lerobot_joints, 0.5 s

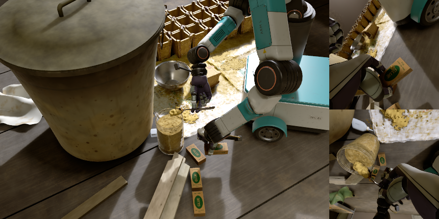R joints 29 0 -61 77 45 -47 135, 310 279 234, -2 100 -9, -26 -9 -96, 0, tips 15 41 121, 24 54 121, 6 55 122, -8 29 64, -17 31 56. L joints -2 47 -27 77 105 -26 -122, 238 344 86, 9 15 -99, -25 96 12, 36, tips 15 -19 122, 24 -71 123, 6 -71 122, -8 -28 65, -16 -31 57. Torso joints 5. Camera 181 1194 1204, 18 -66 -72, -98 -22 -4
{"right_j1.pos": 28.7, "right_j2.pos": -0.3, "right_j3.pos": -60.7, "right_j4.pos": 77.5, "right_j5.pos": 45.2, "right_j6.pos": -46.8, "right_j7.pos": 135.0, "right_grip.pos": 0, "right_thumb_x.pos": 15.0, "right_thumb_y.pos": 41.1, "right_thumb_z.pos": 120.9, "right_index_x.pos": 23.8, "right_index_y.pos": 53.9, "right_index_z.pos": 120.9, "right_middle_x.pos": 6.1, "right_middle_y.pos": 54.8, "right_middle_z.pos": 122.2, "right_ring_x.pos": -7.9, "right_ring_y.pos": 29.0, "right_ring_z.pos": 64.0, "right_little_x.pos": -17.2, "right_little_y.pos": 30.9, "right_little_z.pos": 56.3, "left_j1.pos": -2.1, "left_j2.pos": 47.3, "left_j3.pos": -26.5, "left_j4.pos": 77.4, "left_j5.pos": 104.9, "left_j6.pos": -25.5, "left_j7.pos": -121.9, "left_grip.pos": 39, "left_thumb_x.pos": 15.3, "left_thumb_y.pos": -19.4, "left_thumb_z.pos": 121.5, "left_index_x.pos": 23.8, "left_index_y.pos": -70.7, "left_index_z.pos": 123.1, "left_middle_x.pos": 6.5, "left_middle_y.pos": -71.1, "left_middle_z.pos": 122.5, "left_ring_x.pos": -7.7, "left_ring_y.pos": -28.2, "left_ring_z.pos": 65.0, "left_little_x.pos": -16.3, "left_little_y.pos": -30.9, "left_little_z.pos": 56.7, "t1.pos": 5.3}

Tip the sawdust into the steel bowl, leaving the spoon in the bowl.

{"right_j1.pos": 36.4, "right_j2.pos": -2.6, "right_j3.pos": -62.7, "right_j4.pos": 68.2, "right_j5.pos": 68.6, "right_j6.pos": -49.0, "right_j7.pos": 138.3, "right_grip.pos": 0, "right_thumb_x.pos": 15.2, "right_thumb_y.pos": 50.1, "right_thumb_z.pos": 117.6, "right_index_x.pos": 22.2, "right_index_y.pos": 48.8, "right_index_z.pos": 118.9, "right_middle_x.pos": 6.1, "right_middle_y.pos": 51.1, "right_middle_z.pos": 120.4, "right_ring_x.pos": -8.2, "right_ring_y.pos": 29.2, "right_ring_z.pos": 63.1, "right_little_x.pos": -17.0, "right_little_y.pos": 31.0, "right_little_z.pos": 57.4, "left_j1.pos": -2.1, "left_j2.pos": 47.3, "left_j3.pos": -26.7, "left_j4.pos": 77.4, "left_j5.pos": 104.8, "left_j6.pos": -25.4, "left_j7.pos": -121.8, "left_grip.pos": 24, "left_thumb_x.pos": 16.4, "left_thumb_y.pos": -29.9, "left_thumb_z.pos": 119.5, "left_index_x.pos": 22.8, "left_index_y.pos": -62.7, "left_index_z.pos": 121.9, "left_middle_x.pos": 6.3, "left_middle_y.pos": -66.8, "left_middle_z.pos": 121.4, "left_ring_x.pos": -7.9, "left_ring_y.pos": -28.3, "left_ring_z.pos": 63.2, "left_little_x.pos": -15.7, "left_little_y.pos": -31.0, "left_little_z.pos": 57.5, "t1.pos": 5.6}
